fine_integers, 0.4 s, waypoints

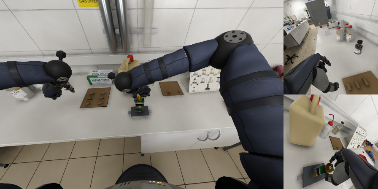R 487 -1 150, 0 0 -100, 79 -61 0, 22, tips 15 21 124, 15 73 125, 6 43 74, -10 40 66, -21 39 60. L 496 399 202, 39 7 -92, 17 -98 0, 39, tips 15 -9 124, 15 -84 125, 7 -44 74, -10 -40 66, -21 -39 60. Base. Camera 130 -3 561, 68 -2 -73, -3 -100 0
48722,-91,15010,28169,13885,36,2249,1522,2062,12436,1531,7315,12527,636,4307,7436,-976,4016,6589,-2137,3881,5967,49648,39925,20194,-30303,-2646,-6181,3947,1519,-929,12448,1466,-8384,12529,657,-4368,7421,-974,-4035,6583,-2100,-3875,5983,0,0,0

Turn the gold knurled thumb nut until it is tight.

48740,27,14995,28193,13883,44,1512,1498,2576,12462,1502,6892,12567,634,4313,7460,-980,4042,6591,-2106,3888,6004,49683,40022,20135,-30315,-2655,-6171,3890,1445,-977,12448,1466,-8377,12592,658,-4369,7374,-982,-4017,6633,-2087,-3918,5968,8,0,2
